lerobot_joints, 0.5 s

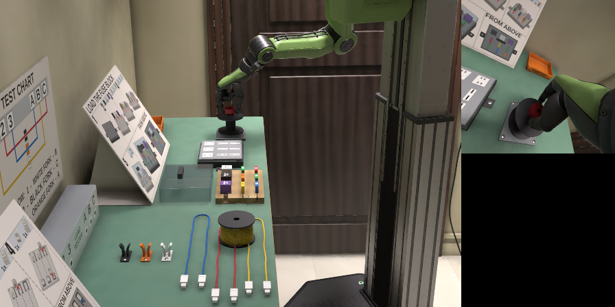R joints -24 30 121 -68 49, 352 -316 893, -1 0 -100, 87 -49 0, 18, tips 15 24 125, 15 69 125, 6 44 70, -10 41 62. Torso joints 835. Base. Camera 792 1608 1527, -21 -91 -37, -97 23 -2
{"j1.pos": -24.1, "j2.pos": 29.8, "j3.pos": 121.5, "j4.pos": -68.3, "j5.pos": 48.8, "grip.pos": 18, "thumb_x.pos": 15.4, "thumb_y.pos": 23.7, "thumb_z.pos": 124.7, "index_x.pos": 15.0, "index_y.pos": 68.9, "index_z.pos": 125.1, "middle_x.pos": 6.5, "middle_y.pos": 43.7, "middle_z.pos": 70.3, "ring_x.pos": -9.8, "ring_y.pos": 41.3, "ring_z.pos": 62.5, "t1.pos": 834.5, "forward.pos": 0.0, "left.pos": 0.0, "turn_left.pos": 0.0}

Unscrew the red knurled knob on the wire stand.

{"j1.pos": -24.0, "j2.pos": 29.8, "j3.pos": 121.4, "j4.pos": -68.3, "j5.pos": 48.8, "grip.pos": 0, "thumb_x.pos": 4.1, "thumb_y.pos": 40.1, "thumb_z.pos": 123.9, "index_x.pos": 26.7, "index_y.pos": 54.4, "index_z.pos": 123.4, "middle_x.pos": 6.5, "middle_y.pos": 43.7, "middle_z.pos": 70.5, "ring_x.pos": -9.8, "ring_y.pos": 41.3, "ring_z.pos": 62.6, "t1.pos": 834.5, "forward.pos": 0.0, "left.pos": 0.0, "turn_left.pos": 0.0}
